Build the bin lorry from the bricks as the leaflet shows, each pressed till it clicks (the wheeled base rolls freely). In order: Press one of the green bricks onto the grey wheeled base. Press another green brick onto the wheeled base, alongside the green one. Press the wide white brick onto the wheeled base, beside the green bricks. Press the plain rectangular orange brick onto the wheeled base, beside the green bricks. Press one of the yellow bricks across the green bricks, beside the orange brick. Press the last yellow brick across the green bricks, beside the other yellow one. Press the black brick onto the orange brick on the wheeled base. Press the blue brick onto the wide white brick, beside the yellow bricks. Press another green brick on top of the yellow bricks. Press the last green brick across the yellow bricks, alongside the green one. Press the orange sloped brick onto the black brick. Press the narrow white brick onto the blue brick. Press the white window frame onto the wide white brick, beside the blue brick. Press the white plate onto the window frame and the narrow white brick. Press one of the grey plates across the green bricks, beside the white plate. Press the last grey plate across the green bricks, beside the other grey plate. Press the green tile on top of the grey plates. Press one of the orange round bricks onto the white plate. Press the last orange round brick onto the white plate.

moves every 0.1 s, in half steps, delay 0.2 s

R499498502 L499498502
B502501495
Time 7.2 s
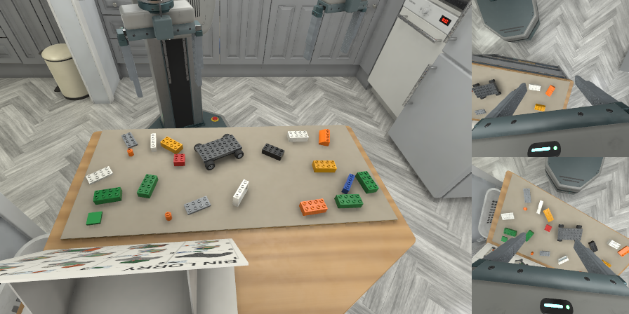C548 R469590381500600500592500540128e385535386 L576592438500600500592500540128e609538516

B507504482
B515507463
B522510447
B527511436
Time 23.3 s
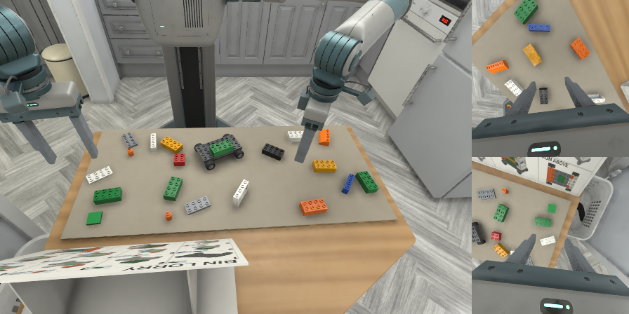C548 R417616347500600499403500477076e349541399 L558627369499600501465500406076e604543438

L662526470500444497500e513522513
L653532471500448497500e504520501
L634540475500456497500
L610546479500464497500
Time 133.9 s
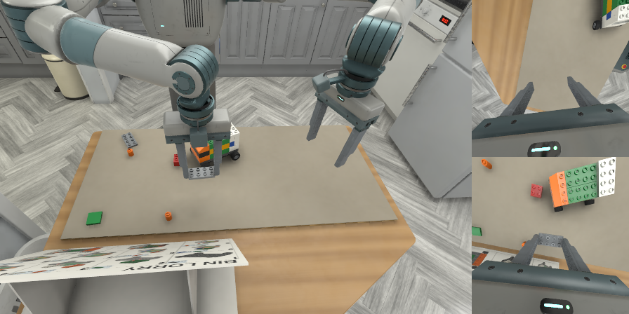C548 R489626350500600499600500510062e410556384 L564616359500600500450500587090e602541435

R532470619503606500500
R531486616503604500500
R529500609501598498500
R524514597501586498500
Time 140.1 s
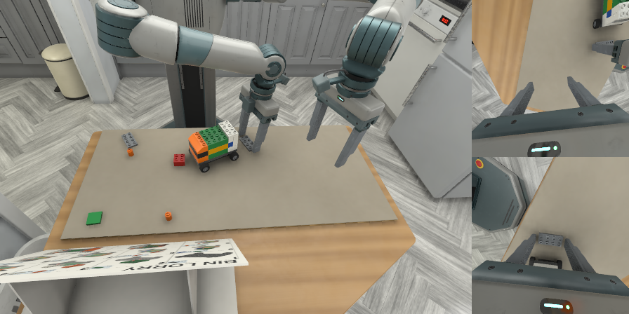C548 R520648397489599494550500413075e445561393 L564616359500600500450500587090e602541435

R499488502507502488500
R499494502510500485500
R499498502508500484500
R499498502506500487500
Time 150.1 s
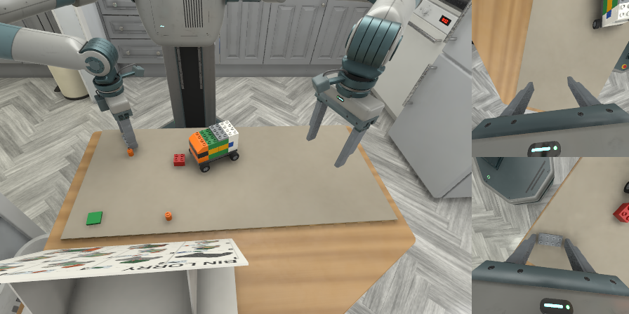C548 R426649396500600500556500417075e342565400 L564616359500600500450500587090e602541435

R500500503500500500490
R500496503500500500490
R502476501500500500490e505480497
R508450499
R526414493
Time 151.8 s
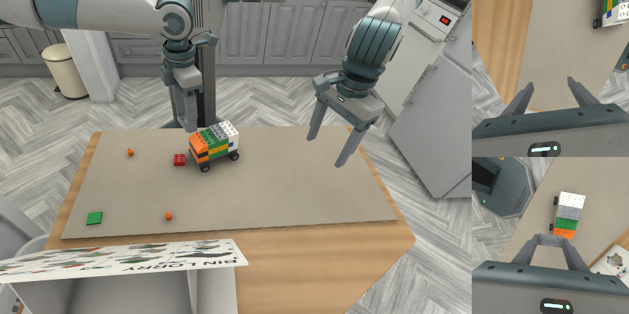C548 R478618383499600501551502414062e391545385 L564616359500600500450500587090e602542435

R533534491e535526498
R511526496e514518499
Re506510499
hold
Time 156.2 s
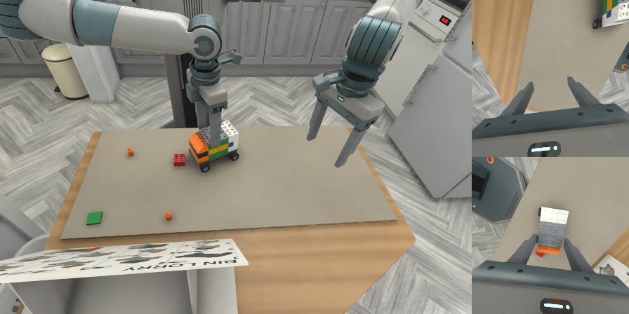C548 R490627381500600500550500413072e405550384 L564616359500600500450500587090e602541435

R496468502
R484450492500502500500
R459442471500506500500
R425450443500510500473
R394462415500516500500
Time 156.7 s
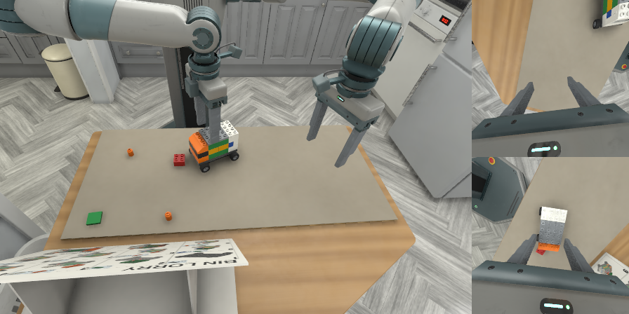C548 R489622380500600500549500413072e405548384 L564616359500600500450500587090e602541435

R368476396500518500500
R355490386500520500500
R352502384500520500500
R352514384500522500500
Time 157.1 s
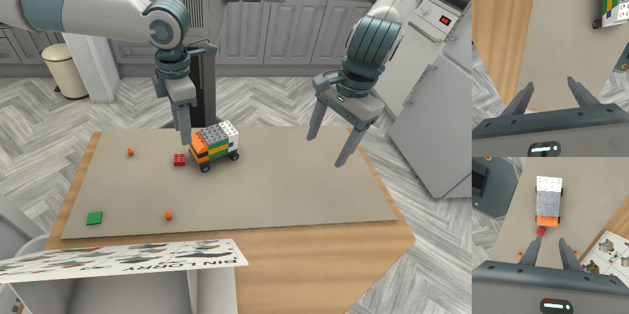C548 R472616366500600500542500409045e392545385 L564616359500600500450500587090e602541435

R354526385499522502500
R354538388499520502500e433530512
R360554393499520502500e448536509
R369572401499518502500e460542508
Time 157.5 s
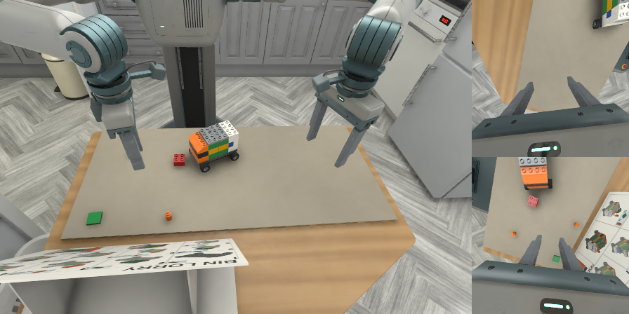C548 R449619347501600500530500405045e375548387 L564616359500600500450500587090e602541435

R391584416499516502500
R418590436497512500500
R448584460
R471570479
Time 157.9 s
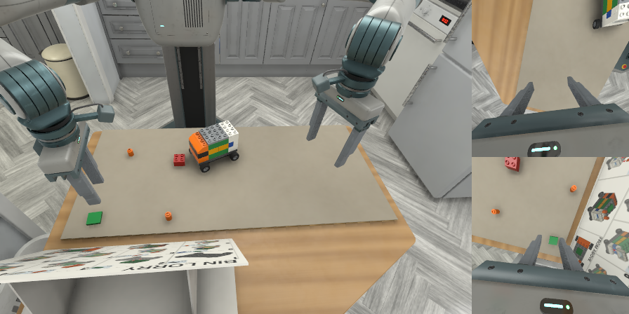C548 R428630331500600501521501402045e367554389 L564616359500600500450500587090e602541435

R486546491
R496524499
R500510500
R500502503500500500500
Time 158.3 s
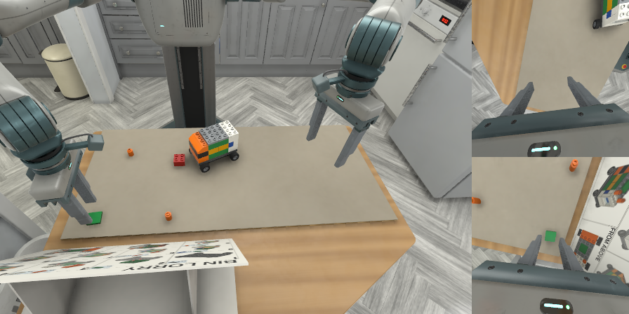C548 R423641327500600500519500402045e365561389 L564616359500600500450500587090e602541435

hold
R499498502
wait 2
R500508503
R500518503
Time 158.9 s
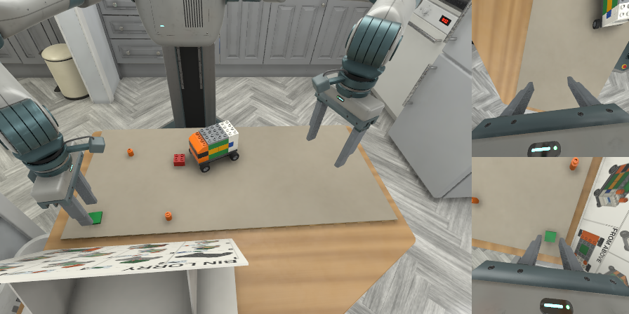C548 R423642327500600500519500402045e366562389 L564616359500600500450500587090e602541435

R500532503
R499538502
R499532502
R499518502500502500460
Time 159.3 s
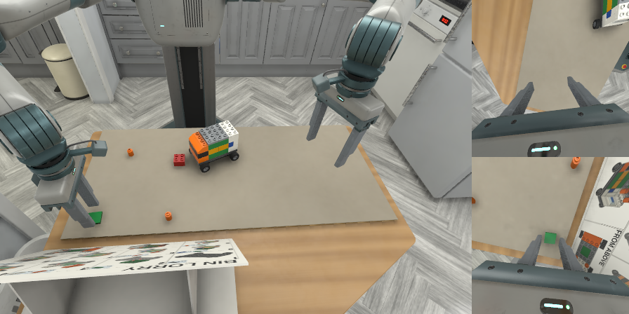C548 R424646327500600500519500402045e366564389 L564616359500600500450500587090e602541435

R500506503500502500460
R499500502500500500469
hold
R500494503
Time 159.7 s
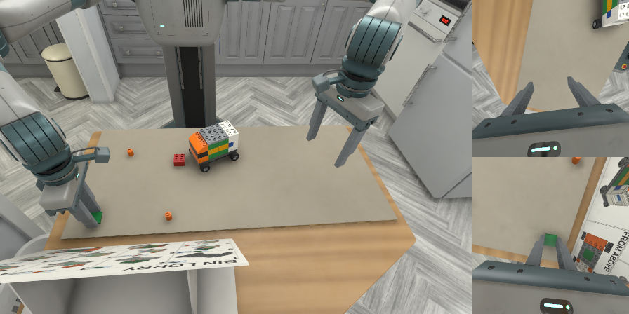C548 R423649327500600500518500402030e367566389 L564616359500600500450500587090e602541435

R501474506498502499500
R510444510498506499500
R528406526500516500500
R553382546500528500500
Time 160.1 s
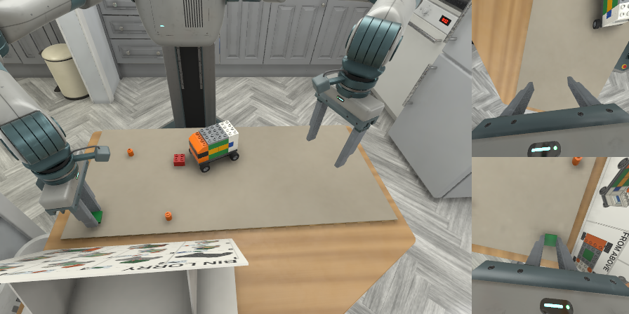C548 R424647327500600500518500402030e367566389 L564616359500600500450500587090e602541435

R583380569500542500500
R605392586500552500500e538434492
R622414600503562500500e557444487
R630432607503566500500e568450486
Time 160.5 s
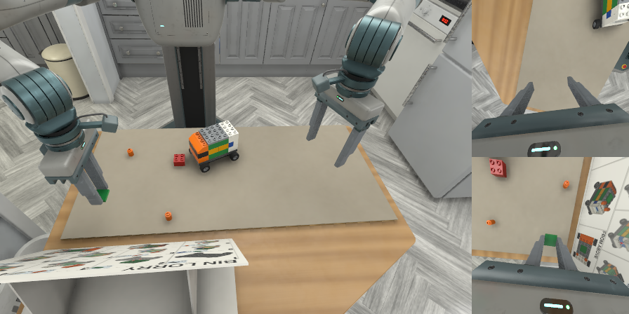C548 R433630334500600499501499400030e366557389 L564616359500600500450500587090e602541435

R636450612503570500500e575460487
R638462613501570498500
R639474614501572498500
R639484614501572498500
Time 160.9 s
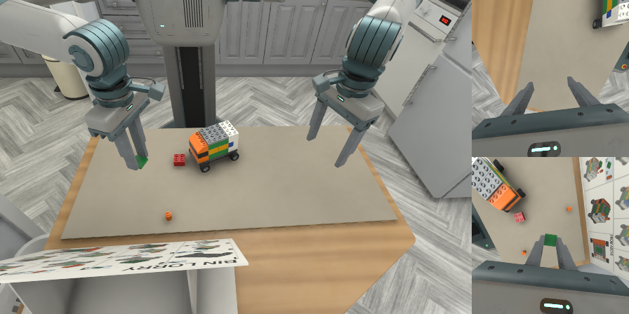C548 R454619351500600500465500406030e375547387 L564616359500600500450500587090e602541435

R635494613501570498500
R629504608500566500500
R612516594500558500500
R591524578501548498500
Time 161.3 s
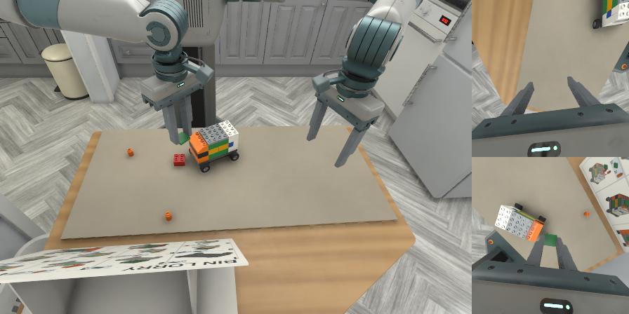C548 R477617369500600500431500427030e391543385 L564616359500600500450500587090e602541435

R563528552501534498500
R539528535500522497500
R519522518
hold
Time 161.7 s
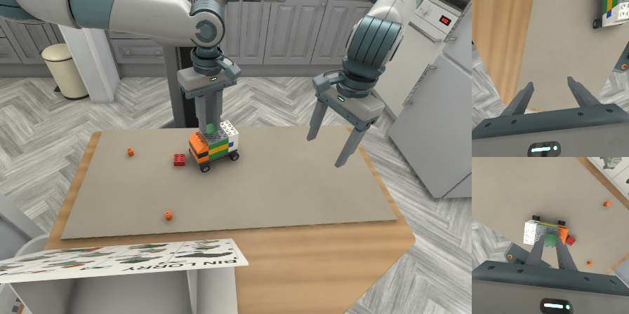C548 R492620381500600500415500448030e407543385 L564616359500600500450500587090e602541435

R500504503500502500500
hold
R499498502
hold
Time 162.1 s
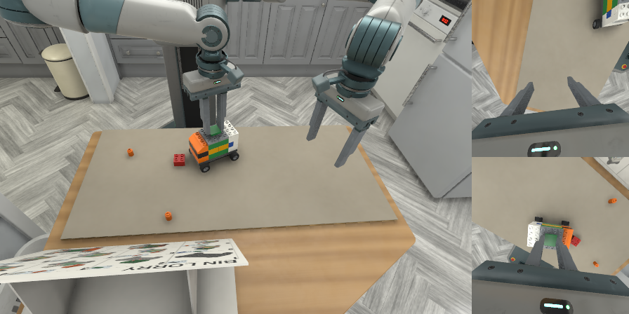C548 R494623382500600500413500450030e409544385 L564616359500600500450500587090e602541435

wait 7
R497500503
R497502503
hold
hold
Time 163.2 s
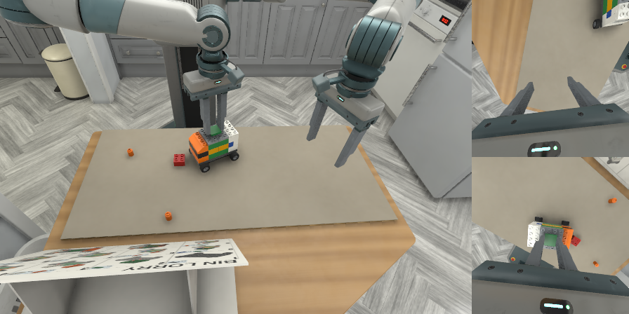C548 R494623383500600500413500451030e410544385 L564616359500600500450500587090e602541435

R497502503
R497506503
R497516503
R497522500e506508499
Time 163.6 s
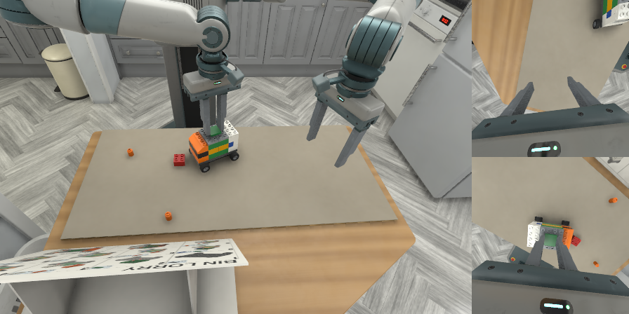C548 R494624383500600500413500451030e409544385 L564616359500600500450500587090e602541435

R497524500e504514498
R497522500e501512498
R497516500
R497508500
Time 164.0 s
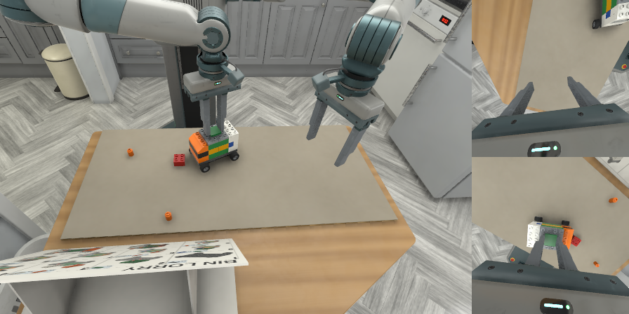C548 R494624383500600500413499451030e410544385 L564615359500600500450500587090e602541435

hold
hold
R499506502
hold
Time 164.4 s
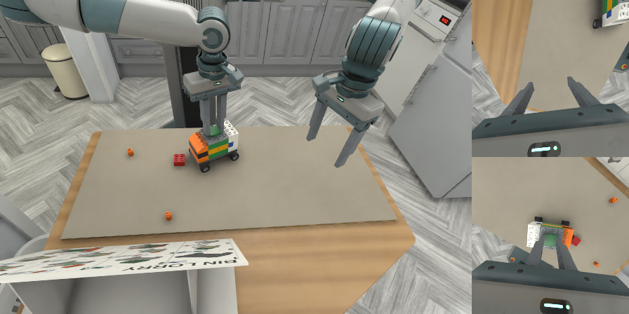C548 R494624383500600500413500451030e410544385 L564616359500600500450500587090e602542435

hold
R499502502
R497498500
R497496500
R497492500
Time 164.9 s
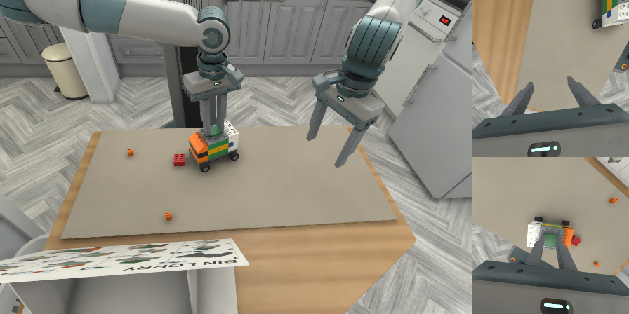C548 R494624383500600500413500451030e410544385 L564616359500600500450500587090e602541435

hold
R497492503
R497494503
hold
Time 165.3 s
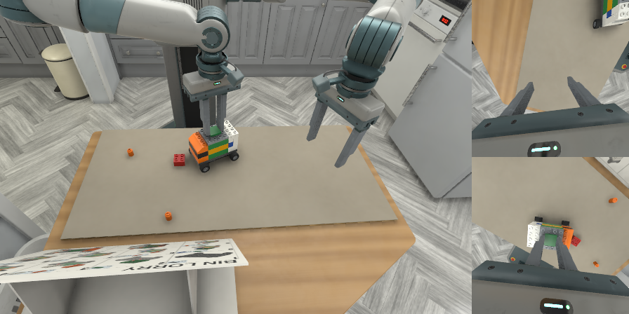C548 R494623382500600500413500451030e409543385 L564616359500600500450500587090e602541435

hold
R499498502
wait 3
R499500502
R499502502
hold
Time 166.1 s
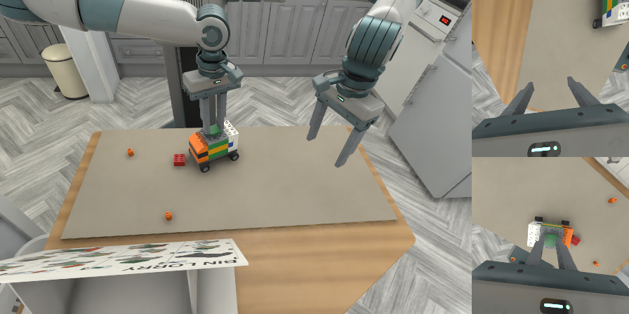C548 R494623383500600500413500451030e409543385 L564616359500600500450500587090e602541435

R497502500
R497504500
R497506500
R497516503
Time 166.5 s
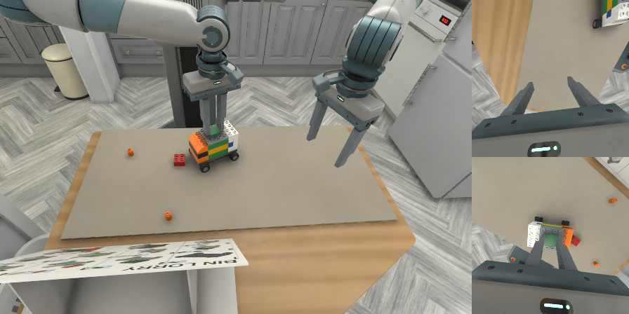C548 R494623382500600500413500451030e410543385 L564616359500600500450500587090e602541435

R497522503
R497524503
R496522502
R496516502
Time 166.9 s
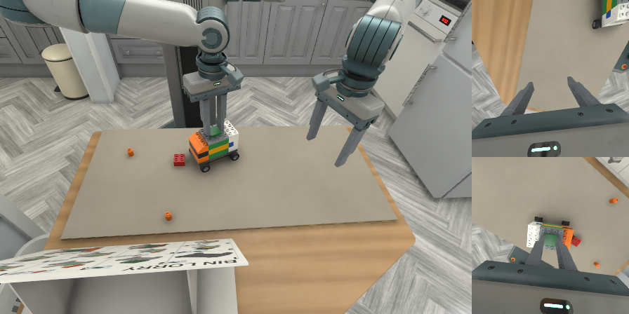C548 R494624383500600500413500451030e409544385 L564615359500600500450500587090e602541435

R496508502
hold
R496506502
hold
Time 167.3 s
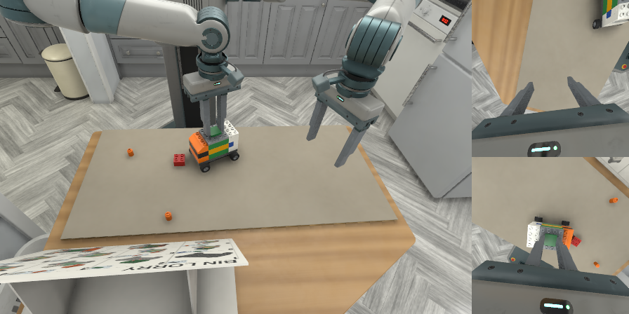C548 R494624382500600500413500451030e410544385 L564616359500600500450500587090e602541435

hold
hold
R497502503
R497496503
hold
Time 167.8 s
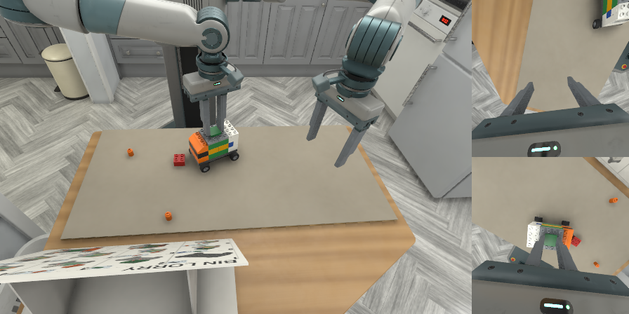C548 R494624382500600500413500451030e409544385 L564616359500600500450500587090e602541435

R497494503
R497494503
hold
hold
hold
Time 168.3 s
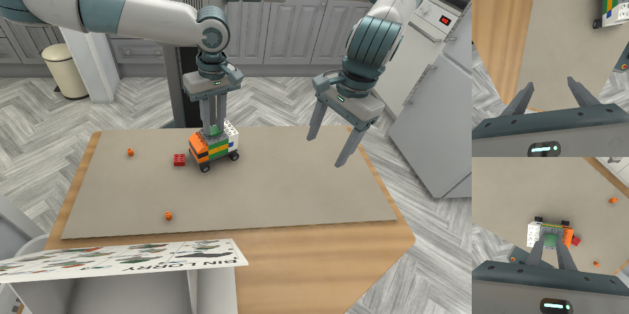C548 R494623383500600500413500451030e409544385 L564616359500600500450500587090e602541435

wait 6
R496500502
hold
hold
R499502502
R499506502
R499514502
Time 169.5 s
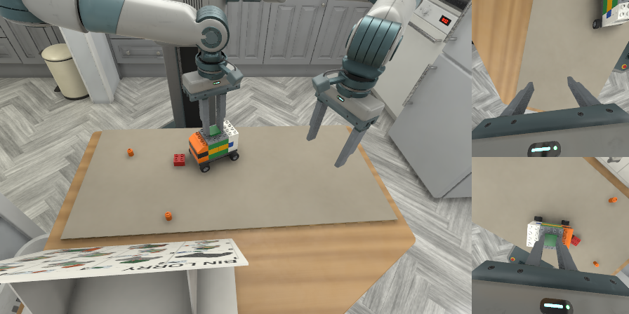C548 R493623383500600500413500451030e409544385 L564616359500600500450500587090e602541435

R499520502
R497520503
hold
R496506502
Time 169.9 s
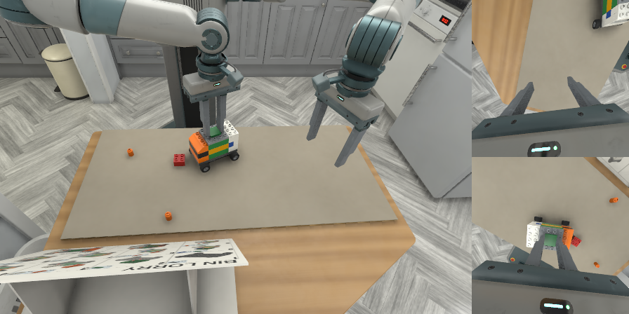C548 R494625383500600500413500451030e409544385 L564616359500600500450500587090e602541435

R496500502
R496498502
hold
hold
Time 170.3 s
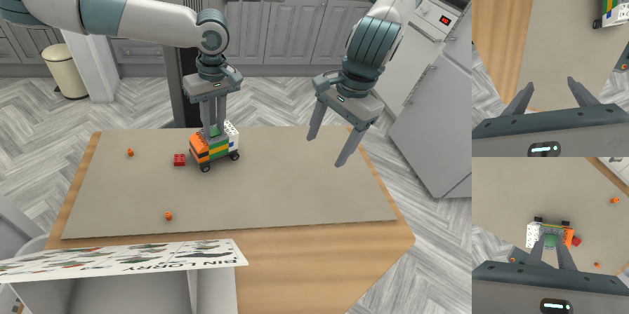C548 R494625383500600500413500451030e409545385 L564616359500600500450500587090e602541435

hold
R497498503500500500511
hold
hold
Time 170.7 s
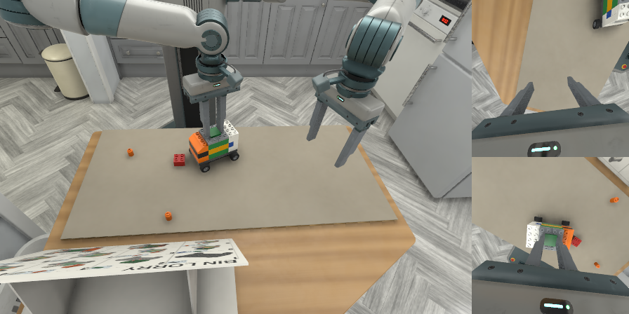C548 R494625383500600500413500451030e409545385 L564616359500600500450500587090e602541435

hold
hold
R499492502
R499488502
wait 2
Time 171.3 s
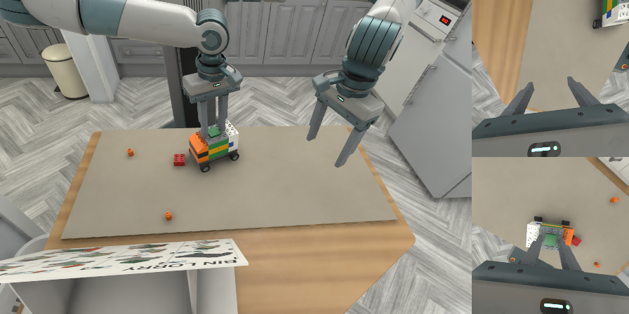C548 R493624383500600500413500451041e409545385 L564616359500600500450500587090e602541435

hold
R497496500500500500473
hold
hold
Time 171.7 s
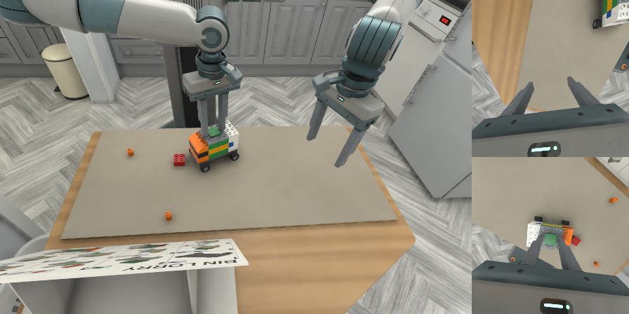C548 R494624383500600500413500451039e409544385 L564616359500600500450500587090e602541435

R499498502
R499502502
R499512502
R499522502
R497522503
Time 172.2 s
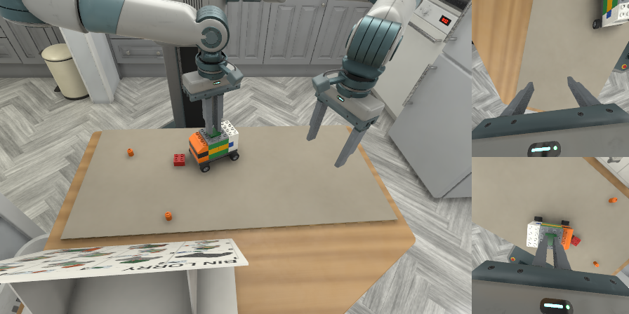C548 R493624383500600500413500451014e409544385 L564616359500600500450500587090e602541435

R497516503
R496508502
R496500502
R496498502
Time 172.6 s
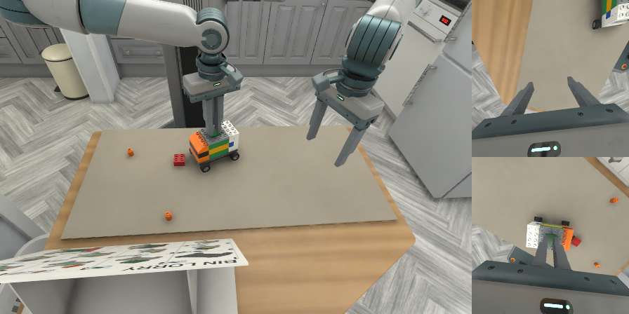C548 R494624383500600500413500451014e409545385 L564616359500600500450500587090e602541435

hold
hold
hold
R493482502
R482466500
